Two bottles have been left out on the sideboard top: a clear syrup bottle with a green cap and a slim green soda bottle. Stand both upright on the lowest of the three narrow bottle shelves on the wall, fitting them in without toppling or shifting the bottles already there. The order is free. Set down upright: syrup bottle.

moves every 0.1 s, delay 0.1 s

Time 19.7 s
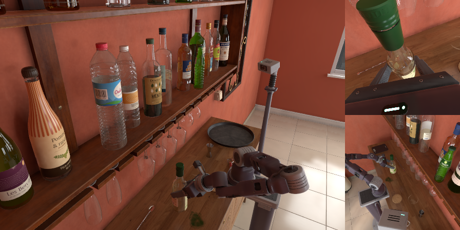C527 R509695453444568547564500577069e600632398

R514450528501503502500
R515451531501503501500
R514453531501503501500
R513452532501503501500
R513452532501504502500
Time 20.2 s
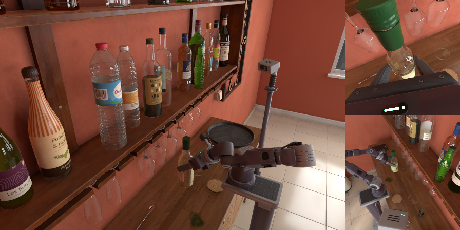C527 R516671468446568550568500573069e608617409

R512453533501504502500
R512453534502503502500
R512453534502503501500
R512452534
R512453534
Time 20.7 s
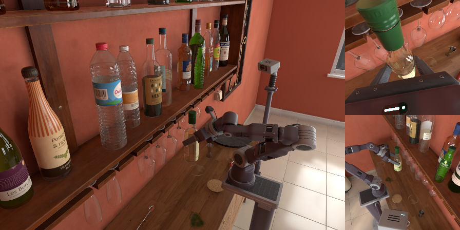C527 R523649485449568553572500569069e612607420

R512452534
R512452533
R512452533501498502500
R513452534501496502500
R513452534502495502500
